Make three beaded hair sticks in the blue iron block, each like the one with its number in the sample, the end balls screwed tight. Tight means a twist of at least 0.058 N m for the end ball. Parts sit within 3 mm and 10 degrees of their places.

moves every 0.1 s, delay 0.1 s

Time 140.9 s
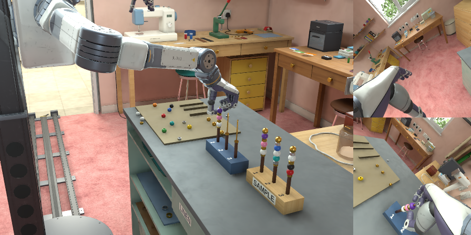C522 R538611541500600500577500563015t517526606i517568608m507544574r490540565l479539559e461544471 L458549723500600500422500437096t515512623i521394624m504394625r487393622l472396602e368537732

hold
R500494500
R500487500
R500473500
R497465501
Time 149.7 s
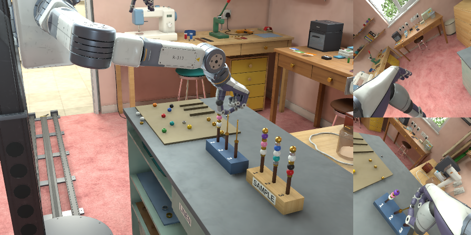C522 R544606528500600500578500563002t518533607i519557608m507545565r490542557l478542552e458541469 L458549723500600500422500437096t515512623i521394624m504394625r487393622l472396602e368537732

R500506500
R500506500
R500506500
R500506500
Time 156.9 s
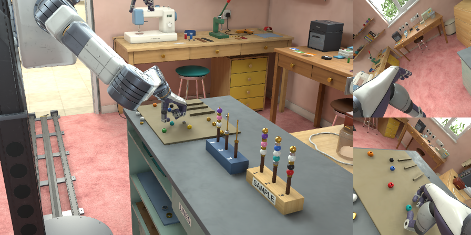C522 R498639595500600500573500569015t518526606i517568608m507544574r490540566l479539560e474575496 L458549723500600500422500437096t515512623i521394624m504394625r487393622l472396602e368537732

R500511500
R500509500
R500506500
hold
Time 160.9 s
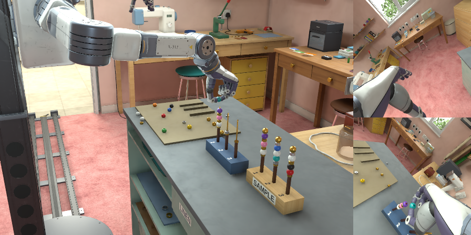C522 R538599536500600500577500564004t518533606i518559608m507545565r490542558l478541552e457540469 L458549723500600500422500437096t515512623i521394624m504394625r487393622l472396602e368537732

R515501478499501500500
R508512488
R503516495
R501513498
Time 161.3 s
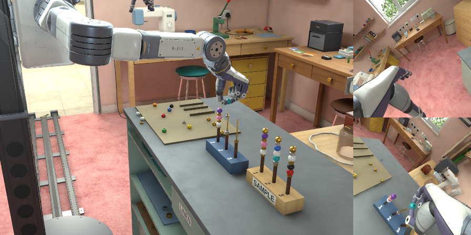C522 R543599528500600500578500563004t518533606i518559608m507545565r490542558l478541552e457539469 L458549723500600500422500437096t515512623i521394624m504394625r487393622l472396602e368537732

hold
hold
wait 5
R500501500
R500503500
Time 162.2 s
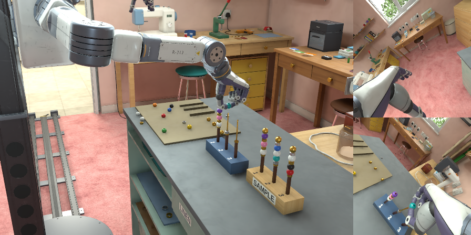C522 R544602528500600499578500563004t518533606i518559608m507545565r490542558l478541552e457540469 L458549723500600500422500437096t515512623i521394624m504394625r487393622l472396602e368537732

R500505500
R500506500
R500506501
R500506501
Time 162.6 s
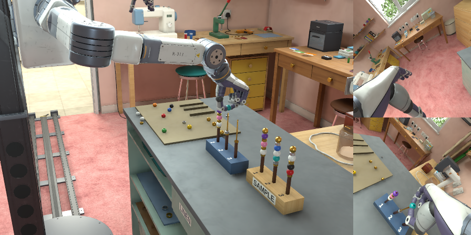C522 R544604528500600499578500563004t518533606i518559608m507545565r490542558l478541552e457540469 L458549723500600500422500437096t515512623i521394624m504394625r487393622l472396602e368537732

R500505500
R500504500
R500503500
R500503500t499502499i501495497r499501499
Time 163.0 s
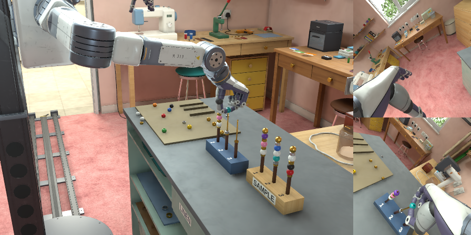C522 R544605528500600499578500563004t518533606i518559608m507545565r490542558l478541552e458541469 L458549723500600500422500437096t515512623i521394624m504394625r487393622l472396602e368537732

R500503500
R500505500
R500506500
R500506500
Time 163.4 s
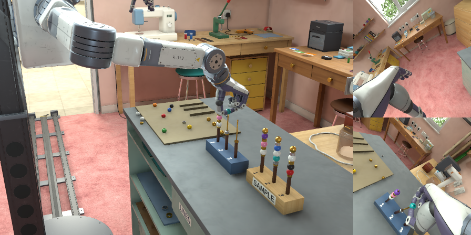C522 R544606528500600499578500563004t517532607i518559607m507545565r490542557l478541552e458541469 L458549723500600500422500437096t515512623i521394624m504394625r487393622l472396602e368537732

R500506500
R500506500
R500507500
R500506501
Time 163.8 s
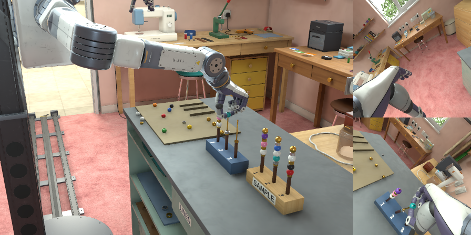C522 R544609528500600499578500563004t517532607i518559607m507545565r490542557l478541552e458542470 L458549723500600500422500437096t515512623i521394624m504394625r487393622l472396602e368537732

R500506501
R500506500
R500507499
R500507499
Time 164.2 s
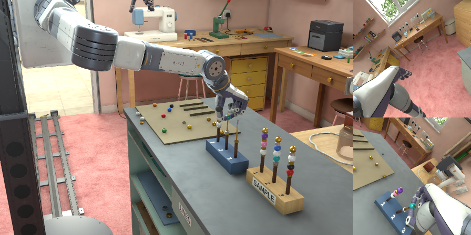C522 R544611528500600500578500563004t517532607i518559607m507545565r490542557l478541552e459542470 L458549723500600500422500437096t515512623i521394624m504394625r487393622l472396602e368537732

R500507500
R500506500
R500506500
R500506500
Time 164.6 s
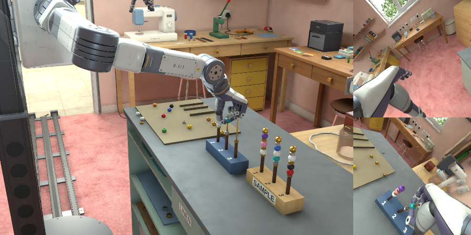C522 R544614528500600499578500563004t517532607i518559607m507545565r490542557l478541552e459543470 L458549723500600500422500437096t515512623i521394624m504394625r487393622l472396602e368537732

R500507500
R500507500
R500506500
R500506501
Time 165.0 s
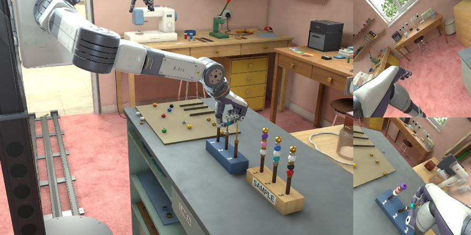C522 R544616528500600499578500563004t517532607i518559607m507545565r490542557l478541552e459544471 L458549723500600500422500437096t515512623i521394624m504394625r487393622l472396602e368537732

R500506501
R500507500
R500506500e503497501
R500506500e502498501
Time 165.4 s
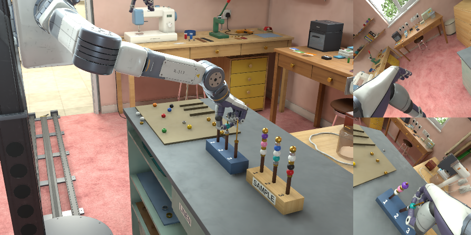C522 R544619528500600499578500563004t517532607i518559607m507545565r490542557l478541552e460545471 L458549723500600500422500437096t515512623i521394624m504394625r487393622l472396602e368537732

Rt500501499i500498499
R500503499t501500500i500499500
Rt500498500i500502500
Rt500495500i500504500
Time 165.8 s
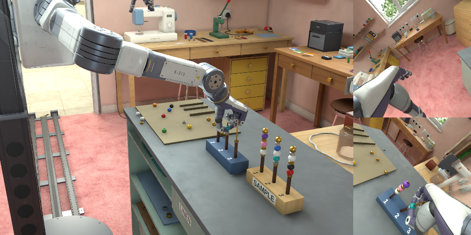C522 R544620528500600499578500563005t518532607i518560608m507545565r490542557l478541552e460544471 L458549723500600500422500437096t515512623i521394624m504394625r487393622l472396602e368537732

Rt499492500i499508500m500499502r500500502l500500502
Rt499494500i499507500m500499505
Rt500498500m500500506r501497504l501498505
Rm499500506r500497504
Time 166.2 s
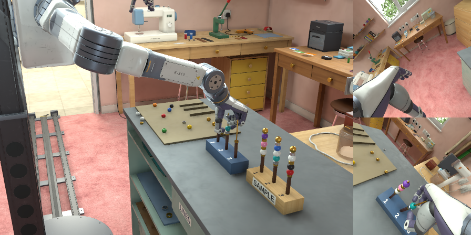C522 R544620528500600499578500563016t517524607i517568608m507544568r490542559l478541554e460544471 L458549723500600500422500437096t515512623i521394624m504394625r487393622l472396602e368537732

Rm499500504r500498504l500500503
Rm500499503l500500502
Rr500500502l500500502
Rm500500501r500500502
hold
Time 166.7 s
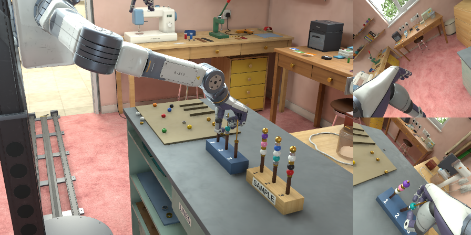C522 R544620528500600499578500563015t517525607i517568608m506543574r490539564l478539559e460544471 L458549723500600500422500437096t515512623i521394624m504394625r487393622l472396602e368537732

R500499500r500501501
R500493500r500501501
R500485500
R500471500
R499459501
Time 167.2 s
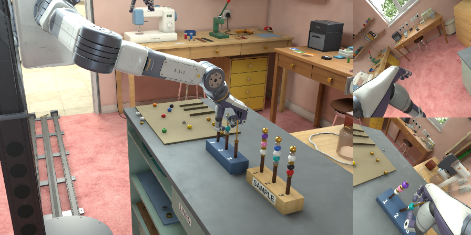C522 R544618528500600499578500563015t517525607i517568608m506543574r490540566l478539559e460543471 L458549723500600500422500437096t515512623i521394624m504394625r487393622l472396602e368537732

R498449503501499500500
R494450507501498500500
R483471521500493500500
R472496535500488500500
